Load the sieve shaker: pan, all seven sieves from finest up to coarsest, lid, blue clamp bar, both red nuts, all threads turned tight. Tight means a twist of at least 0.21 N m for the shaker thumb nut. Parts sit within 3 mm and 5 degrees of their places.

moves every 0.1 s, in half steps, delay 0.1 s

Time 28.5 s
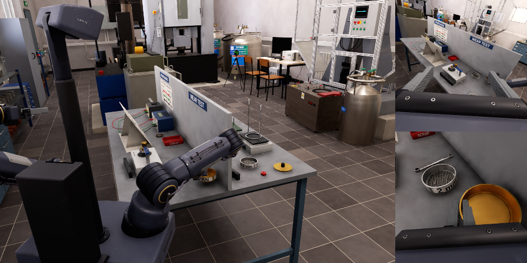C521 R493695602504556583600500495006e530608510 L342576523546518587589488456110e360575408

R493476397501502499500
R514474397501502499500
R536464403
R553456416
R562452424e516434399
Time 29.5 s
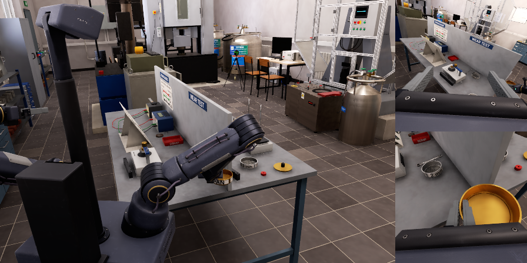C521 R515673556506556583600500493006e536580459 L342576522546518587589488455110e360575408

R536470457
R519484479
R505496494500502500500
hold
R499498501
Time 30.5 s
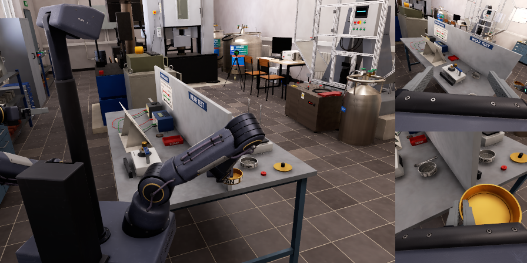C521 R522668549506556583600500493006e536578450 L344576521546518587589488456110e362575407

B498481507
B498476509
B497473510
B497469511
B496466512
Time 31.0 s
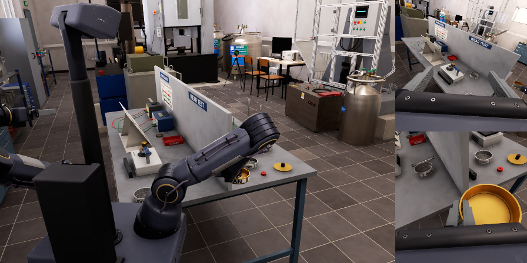C521 R532668549503556583600500496006e548578451 L354576515543518589590488459110e377575402

B496462514
B496458516
B496454517
B495450518
B495447519
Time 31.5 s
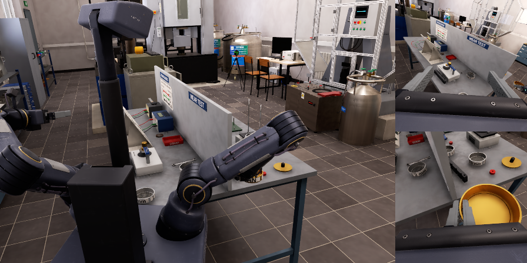C521 R549668550498556583600500502006e571578453 L374576506537518591593488465110e403575394

B495445520
B495442522
B494440522
B494438523
B494435524
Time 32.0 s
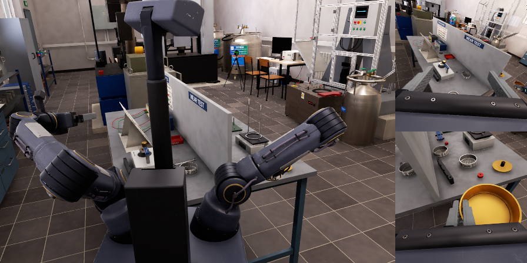C521 R572668553491556583599500510006e602578459 L401576495530518594595488472110e439575386

B494432525
B494431525
B493428526
B493427527
B493426527
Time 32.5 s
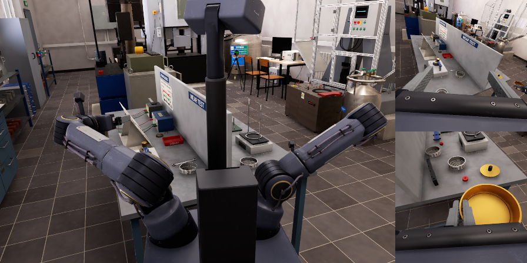C521 R598668560483556581598500520006e637578468 L434576485520518596598488482110e482575380

B494425528
B494425528
B494425528
B493424528
B493426527
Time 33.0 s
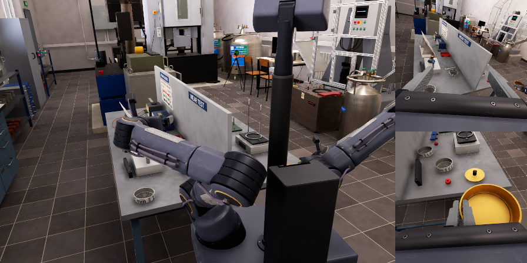C521 R626668570475556579595500530006e675578483 L471576478510518598599488492110e529575379

R497498500501500499500 B493424528
B493426527
R497498500 B493427527
B494427527
B494429526
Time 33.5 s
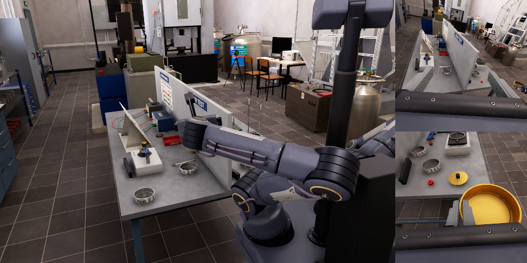C521 R653668582467556576592500540006e710578501 L507576475500518598599488502110e576575383

B494429526
B494431526
B494434524
B494434524
B494437523
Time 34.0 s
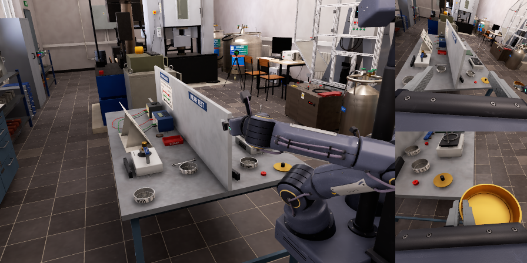C521 R675668596460556573588500548006e740578521 L540576476491518598599488512110e618575390

B494440522
B494444521
B495445520
B495451518
B496453517
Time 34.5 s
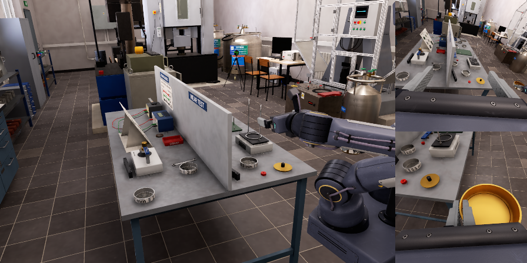C521 R693668609454556569584500555006e763578539 L568576479483518597597488519110e652575399

B496455517
B496460515
B496463514
B496467512
B497471511
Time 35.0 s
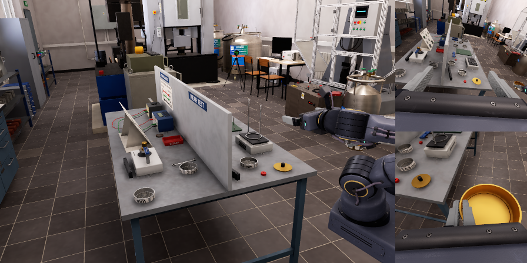C521 R705668619451556567580500560006e779578553 L587576482478518596596488525110e675575407

B497475509
B498479507
B498483506
B499488505
B499492503
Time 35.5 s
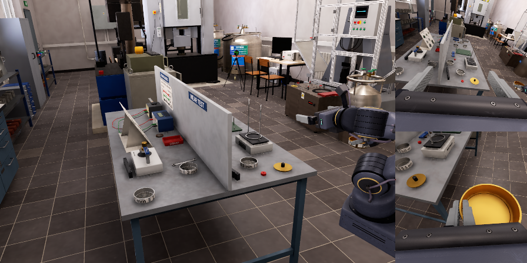C521 R711668624449556565579500562006e786578560 L597576484475518595595488527110e687575411

hold
hold
hold
hold
hold
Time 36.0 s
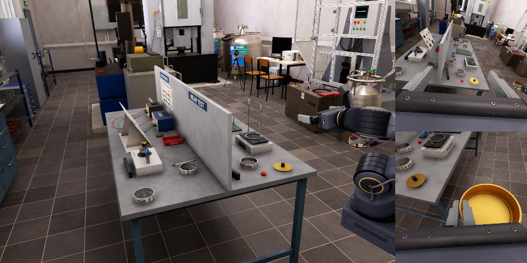C521 R711668624449556565579500562006e787578560 L597576484475518595595488528110e688575412

hold
B500498502
B501494504
B501491506
B501488509
B502484512
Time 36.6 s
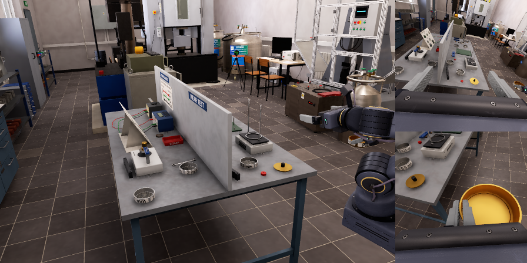C521 R711668627448556564577500563006e788578564 L600576484473518595595488529110e692575414

B503480514
B503477516
B503474519
B504471521
B505468524
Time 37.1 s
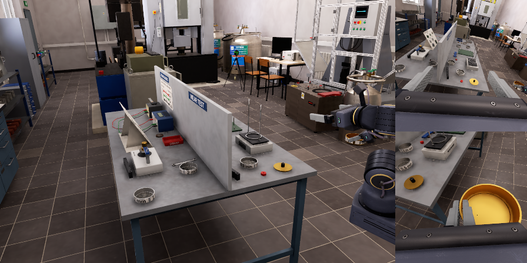C521 R711668636443556561573500568006e792578579 L610576486467518593593488535110e706575423

B505465526
B505462527
B506460529
B506456532
B507454534
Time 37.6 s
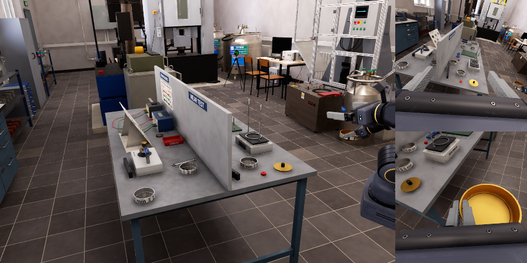C521 R710668652437556554565500576006e797578603 L625576492457518589588488545110e728575439

B507451536
B508448538
B508446539
B509443542
B509442543
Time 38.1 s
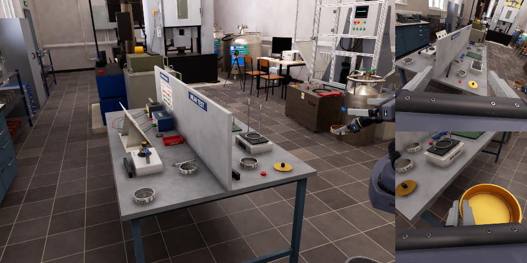C521 R706668672430556545554500584006e799578637 L645576502445518581581488558110e754575464

B509439544
B510436546
B511435548
B511434549
B511432550
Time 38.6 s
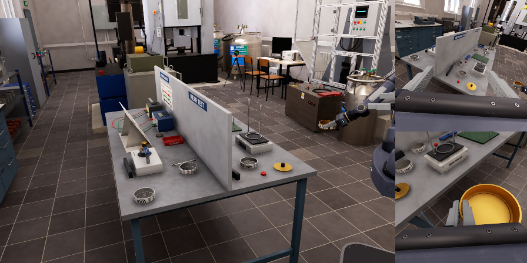C521 R696668696423556532538500593006e794578677 L667576517431518570569488571110e781575499

B511430551
B511429551
B512428553
B512429553
B512427554
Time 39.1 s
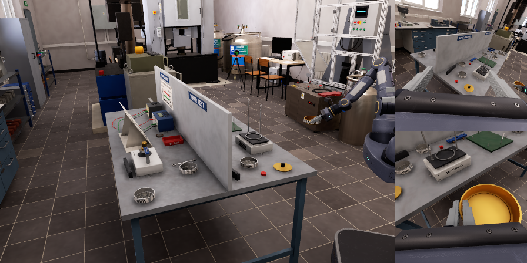C521 R681668720418556516519500598006e781578721 L688576539419518555554488583110e803575544

B512425554
B513423556
B513423556
B513425555
B513423556
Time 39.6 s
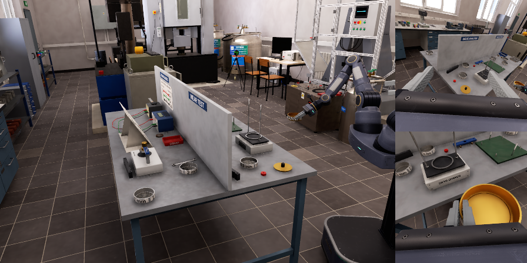C521 R661668741417555499498500600006e758578763 L704576566409518538536488593110e816575594

B513423557
B512426555
B512425555
B512425555
B512428553
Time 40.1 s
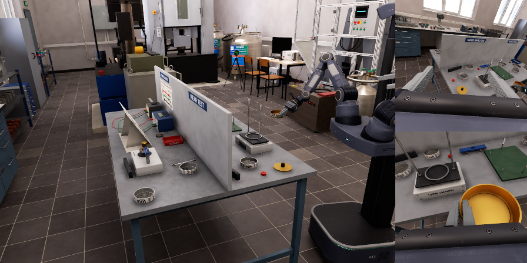C521 R636668759419556481477500597006e726578800 L715576596403518518516488598110e819575647

B512428552
B512427553
B512429552
B512431551
B511431551
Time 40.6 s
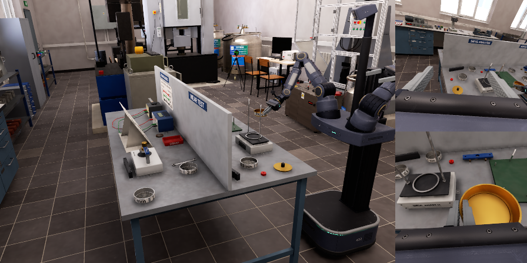C521 R610668769424555466459500591006e690578828 L720576625402518498496488599110e811575696

B510434548
B510434548
B510436547
B510440544
B510440544
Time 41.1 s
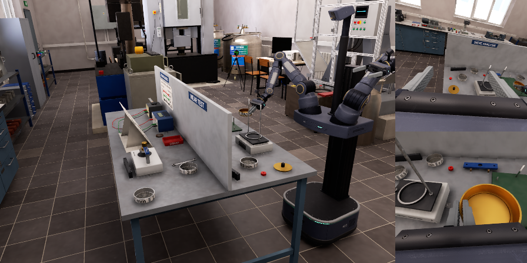C521 R585668774432555453443500582006e653578847 L719576653404518481478488597110e795575738

B509444541
B508446540
B507449537
B507450537
B507453534
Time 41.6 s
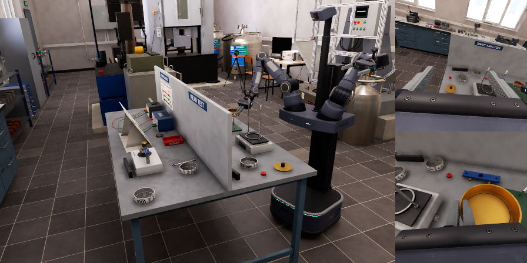C521 R564668775439556443431500573006e621578857 L714576675408518467464488593110e777575771

B507457531
B506459530
B505461528
B505465526
B504469523
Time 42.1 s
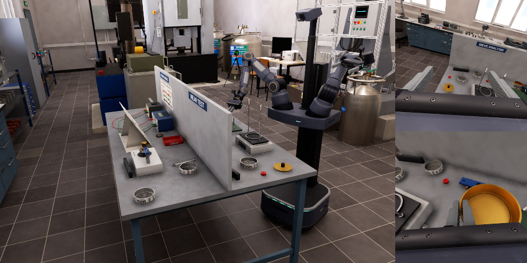C521 R547668774446556437424500565006e596578861 L708576691412518457454488588110e761575793

B504471521
B503475518
B503477517
B503481514
B502484511
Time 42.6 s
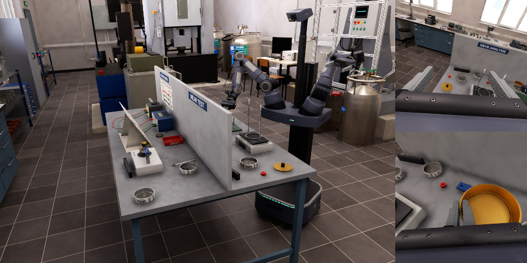C521 R538668772451556433420500559006e580578862 L703576700415518451448488585110e749575806

B501488509
B501491507
B501494504
hold
hold
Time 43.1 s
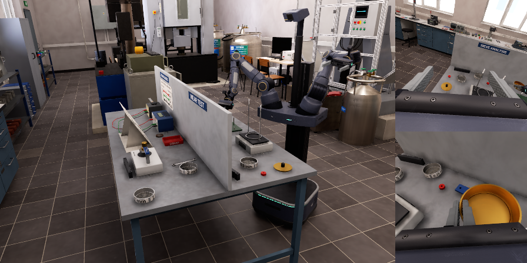C521 R535668772452556432418500558006e575578863 L702576703416518449446488584110e745575810

hold
hold
hold
R506484476
R511466451
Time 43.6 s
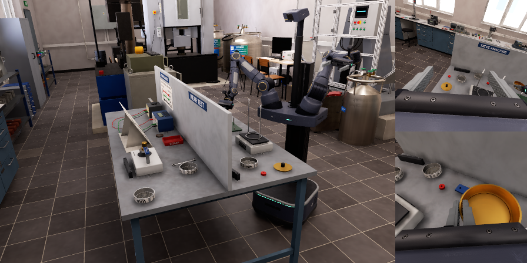C521 R535667770452555432418500558006e574577861 L702576703416518449446488584110e745575810

R519450428
R522442415500498500500
R527436409
R530438412500498500500
R535436413
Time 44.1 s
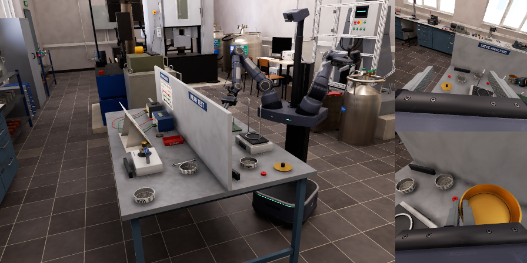C521 R541652748453556432418500557006e577562840 L702576703416518449446488584110e745575810

R538436413
R542438417
R548438417
R556438422
R564438426
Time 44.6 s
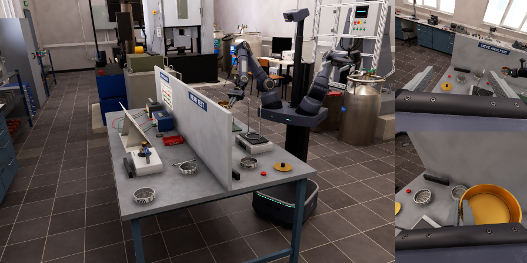C521 R553635726453556432418500557006e586552825 L702576702416518449446488584110e745575810

R570444434
R579452439
R586470446
R592490451
R591524461500502500500
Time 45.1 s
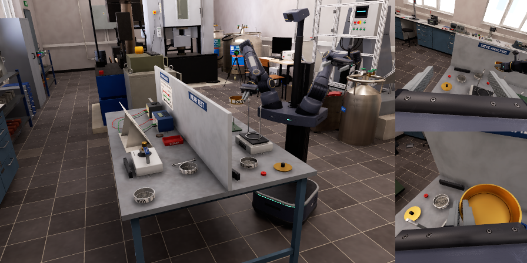C521 R575626710453556432418500557006e588551814 L702576703416518449446488584110e745575810

R582556474
R569580489
R557592500
R547602507
R540604509
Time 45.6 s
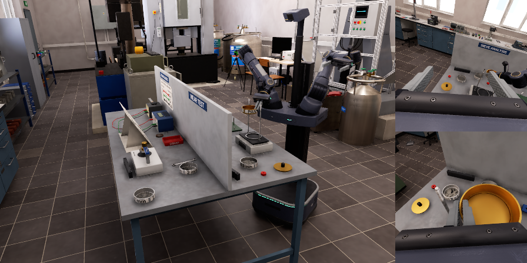C521 R593647707452556432418500557006e583561789 L702576702416518449446488584110e745575810

R533602511
R530602511
R526604510500502500500
R517602508
R501580501
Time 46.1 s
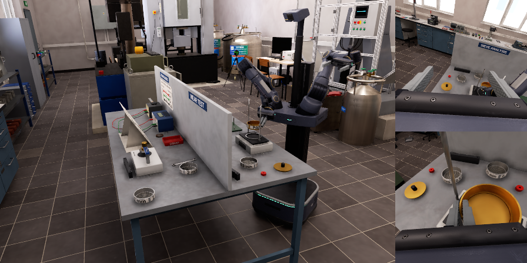C521 R600675709452556432419500558006e580583764 L702576702416519449446488584110e745575810

R489554498
R490526499
R496506502
hold
hold
R499508501
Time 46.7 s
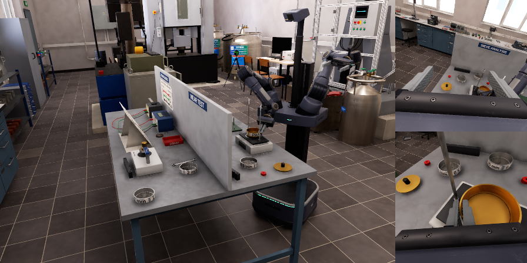C521 R598683708452556432419500558006e579590760 L702576702416518449446488584110e745575810

R499518501
R499522501
R499516501500500500512
R501508501
hold
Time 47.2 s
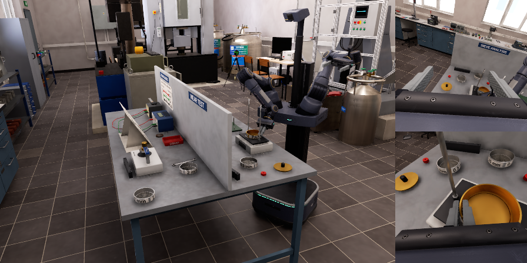C521 R598687708452556432419500558006e578594759 L702576702416518449446488584110e745575810

hold
R499500501
hold
hold
hold
R501476501
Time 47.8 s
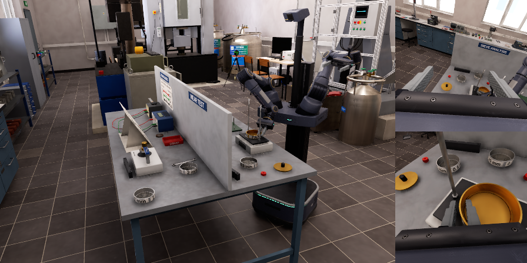C521 R598688708452556432419500558018e579594758 L702576702416518449446488584110e745575810

R500454506500502500517
R500452527504514501500
R499464550510526504500
R501476562513530506500
R500486569513534509500
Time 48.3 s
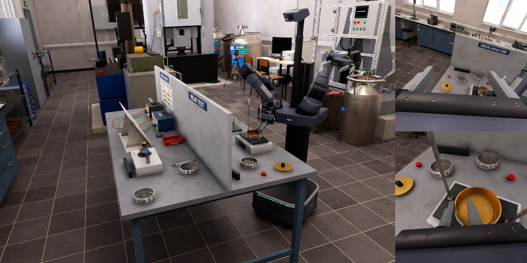C521 R598678717441558444429495570035e582585761 L702576702416518449446488584110e745575810

R497494572512536508500
R491496573510536507500
R479498581509536505500
R465498590504536504500
R452498596500536503500
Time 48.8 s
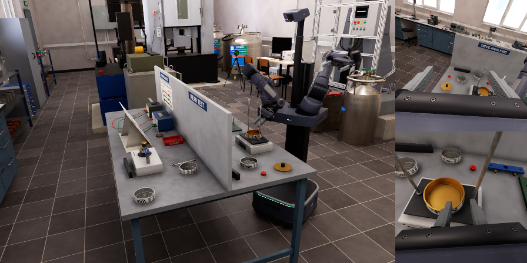C521 R594676738424558471455485588035e585586758 L702576702416518449446488584110e745575810

R440498597496536504500
R434500592493532502500
R433500590492530500500e448500550
R429500589490528502500
R427500585490526502500
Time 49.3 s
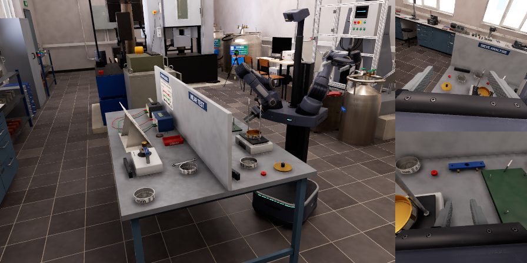C521 R576676763417556491484491598035e573585769 L702576702416518449447488584110e745575810

R428500583489524501500e448490582
R425500584486524501500e441496603
R427500579487524502500e447494611
R424500579489524501500e461484618
R427500579489520501500e477478619
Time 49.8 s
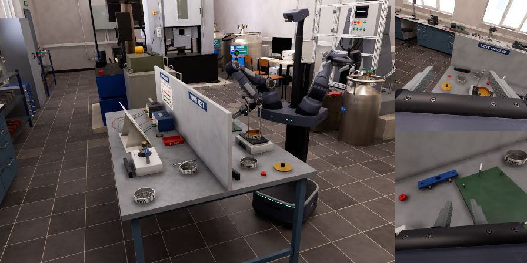C521 R556677784417555504506502600035e559583797 L702576702416518449447488584110e745575810

R427502582487520502500e482484634
R431502583489518501500e495494643
R433502587492518500500e507494646
R437504589493516502500e519496635
R440506591493516502500e530498626
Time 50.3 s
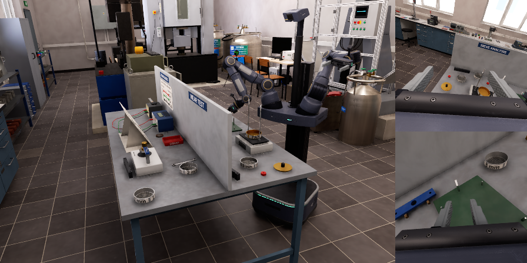C521 R536678808418555513523512597035e559580834 L702576703416518449447488584110e745575810

R444506592494514500500e540496611
R446506594497512500500e543490587
R447506595497512500500e544492574
R452506596497510500500e545498570
R455508599500510500500e542502561
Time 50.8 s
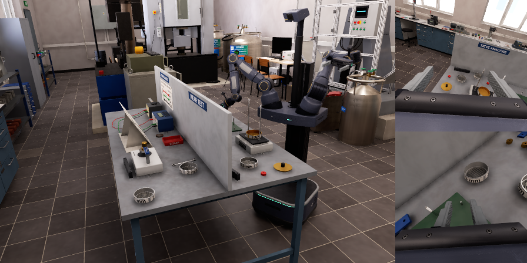C521 R522680833419556520534515593035e571578858 L702576703416518449447488584110e745575810

R456510600501508501500e539506556
R460510596501506501500e535510550
R462510597503506500500e535514550
R463510601503506500500e534516549
R465510603503506500500e528516538
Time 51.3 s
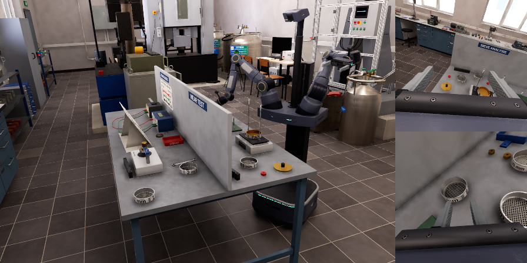C521 R510683860421555527540513591035e580581872 L702576703416518449447488584110e745575810

R468510602506504500500
R469510598506502500500
R470510602506502500500
R473512602508502500500
R476512602508502500500
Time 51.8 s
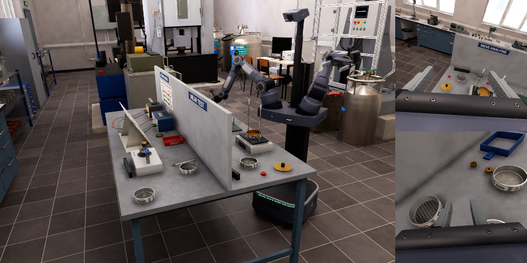C521 R501686889422554532542508590035e585587880 L702576703416518449447488584110e745575810

R477512600508502500500
R478512603508502500500
R480510595508500500500
R485508577508500500500
R490506556506500500500
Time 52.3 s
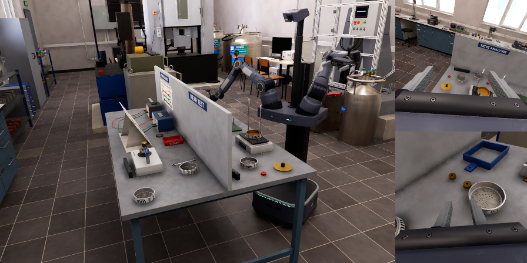C521 R495690915423552536543501590035e588597887 L702576703416518449447488584110e745575810

R496502526
R499498507
hold
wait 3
R501498496
R500496494
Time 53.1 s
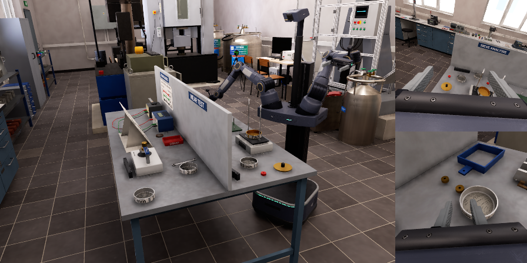C521 R495690919423552537543500590035e588599888 L702576703416518449446488584110e745575810

hold
R500498497
hold
hold
R481508507
R460518515
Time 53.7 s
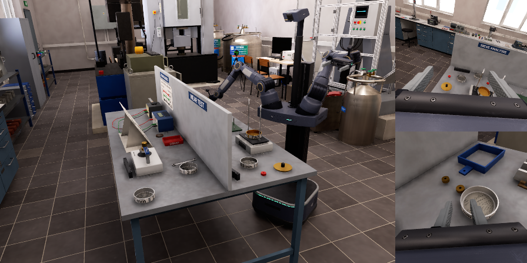C521 R494690918423552537543500590035e587600888 L702576703416518449446488584110e745575810

R449528518
R453532520
R464540516
R476544508
R489540503
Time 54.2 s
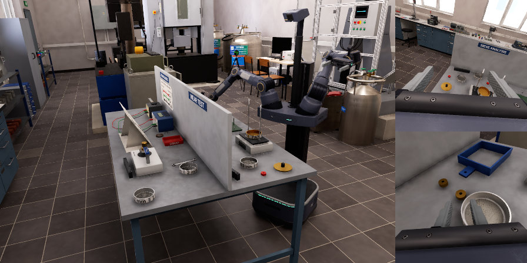C521 R482700924423552537543500590035e581616887 L702576703416518449447488584110e745575810

R497530500
R501514499
hold
R501498499
R501498499501500499465
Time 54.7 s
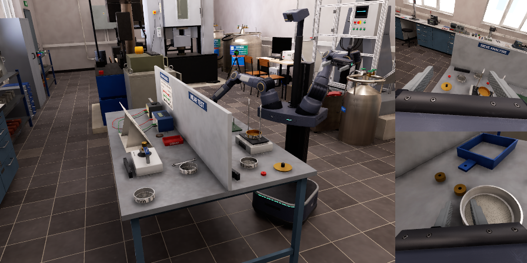C521 R481706924423552537543500590035e580620887 L702576703416518449446488584110e745575810

hold
hold
hold
hold
hold
